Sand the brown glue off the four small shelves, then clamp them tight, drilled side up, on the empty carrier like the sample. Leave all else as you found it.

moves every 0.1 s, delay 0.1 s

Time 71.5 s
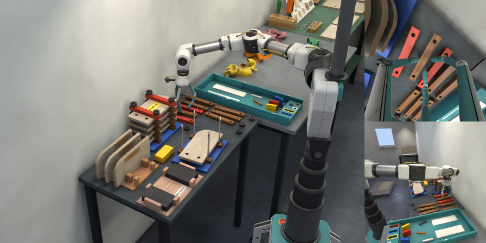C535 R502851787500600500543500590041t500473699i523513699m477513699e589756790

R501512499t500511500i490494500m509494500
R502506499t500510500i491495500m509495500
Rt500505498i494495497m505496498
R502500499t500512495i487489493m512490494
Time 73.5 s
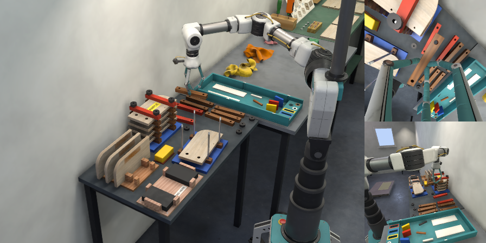C535 R517809759500600501543500590016t500478699i505509696m494509696e598733796

R532491436
R532491436e493491493
R531491438
R528492446
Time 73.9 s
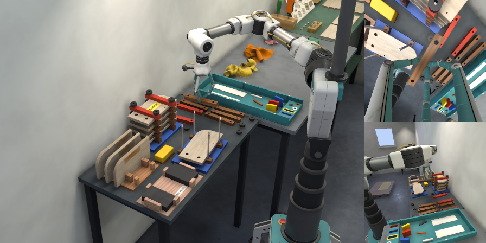C535 R528807738500600501543499590016t500478699i505510696m494509696e595730794

R522494456499501500500
R514496472
hold
hold
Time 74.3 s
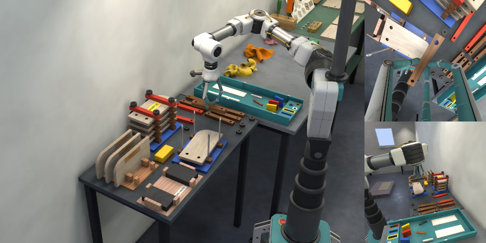C535 R535805724500600500544500590016t500478699i505510696m494509696e593728791

hold
hold
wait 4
R499499494499500500500
R496500488498499501500
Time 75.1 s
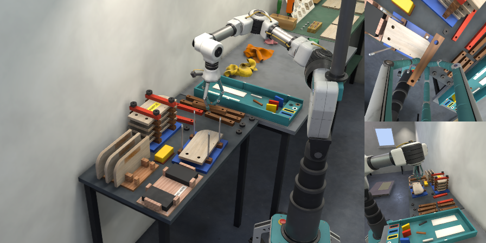C535 R535805723500600500544500590016t500478699i505510696m494509696e592729791

R494502485497499502500
R494503485497499502500
R496505489
R498507493498500501500
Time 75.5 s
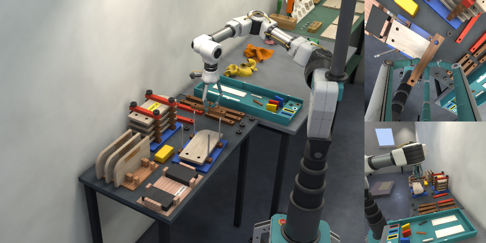C535 R533806719498600496543504590016t500478699i505510696m494509696e590730790

R500512497
R501519499
R501531499
R501541499e498516501
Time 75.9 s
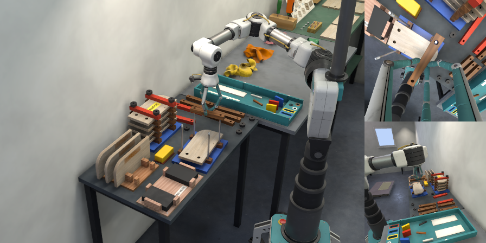C535 R532811718498600495543506590016t500478699i505510696m494509696e590733790

R501548499
R501550499
R502550499
R501546499t500515496i492490496m508490496
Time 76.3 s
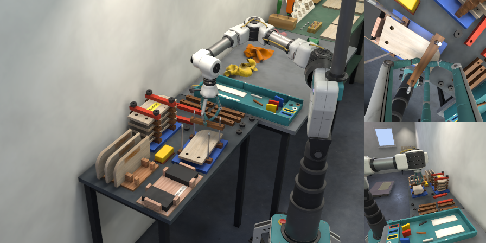C535 R532828718498600495543505590016t500478699i505510696m494509696e588741789

R501536499t500505499i497497499m503497499
R501524498t500499500i501500500m499500500
R501513498t500499500i501501500m499501500
Rt500499500i502501500m498501500
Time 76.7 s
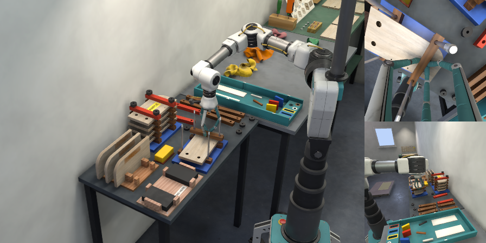C535 R533841718498600495543505590019t500476699i506510697m493510697e587746789

Rt500499500i502501500m498501500
Rt500495500i508503501m492503501
Rt500492500i514504502m486504502
Rt500494500i514503502m486503502
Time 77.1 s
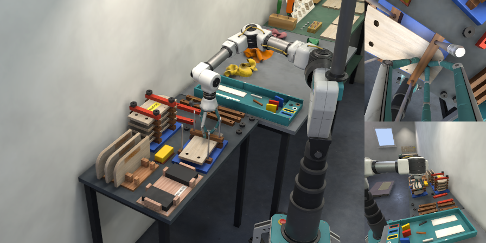C535 R532842718498600495543506590029t500472699i511513697m488513697e587746789

R501499499t500499500i510501502
Rt500502500i505500501m495500501
Ri503500501
hold
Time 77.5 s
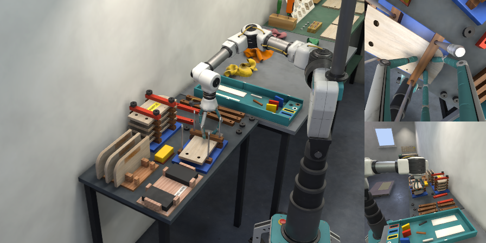C535 R533842718498600495543506590046t500470699i525515700m475514699e588746789

R501499499
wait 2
R501487501501501500500
R502476504501502500500
R505470511501503500500
R509475521501503499500
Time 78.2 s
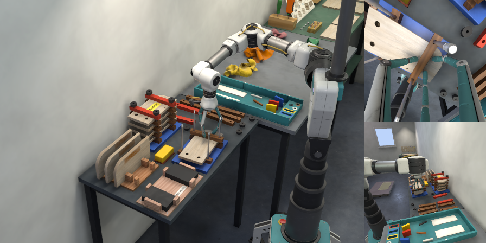C535 R533837719498600496544505590046t500470699i525515700m475514699e589743790

R514488535501503499500
R519501547502503499500e535498527
R523511556502504499500e541502529
R524515560502504499500t500502500i499499500m501499500e545505529
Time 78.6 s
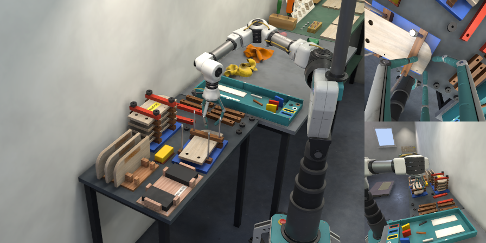C535 R537834732498600497548503588046t500470699i525515700m475514699e600742799

R525517562501504499500t500504499i494496498m505497499e547508527
R524518562501504499500t500502500i499499500m501499500
R523517559501504499500t500505499i493496498m506497499
R522516554502503499500t500499501i502502501m498501501
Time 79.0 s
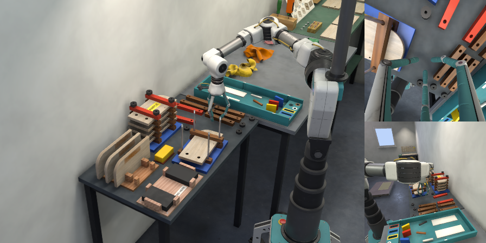C535 R545840754499600498552502585039t500473699i522512699m478513699e616745808

R519513547502503499500
R516511540
R510507525
R506503511501501500500i501500500
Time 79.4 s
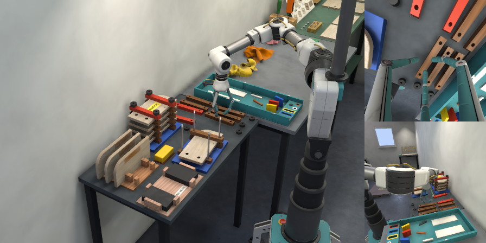C535 R551845771500600500555500584042t500472700i523514700m477513700e627747812

hold
hold
hold
hold
